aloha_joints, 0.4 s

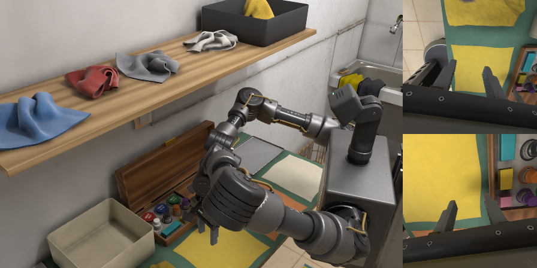R joints 106 0 -104 91 -69 13 108, 509 23 98, 4 10 -99, 96 -28 1, 50. L joints 134 33 -120 123 -67 29 -128, 437 238 210, -1 0 -100, 82 -57 -1, 50. Torso joints 667. Base. Camera 188 1019 1060, 28 -81 -52, -94 -33 0
[2.347, 0.575, -2.103, 2.152, -1.161, 0.504, -2.238, 0.45, 1.846, 0.004, -1.823, 1.583, -1.210, 0.231, 1.889, 0.46, 0.667, 0.000, 0.000, 0.000]

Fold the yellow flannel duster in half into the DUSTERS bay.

[2.193, 0.575, -2.197, 2.022, -1.121, 0.353, -2.121, 0.45, 1.872, -0.121, -1.844, 1.569, -1.226, 0.282, 1.937, 0.46, 0.666, 0.000, 0.000, 0.000]
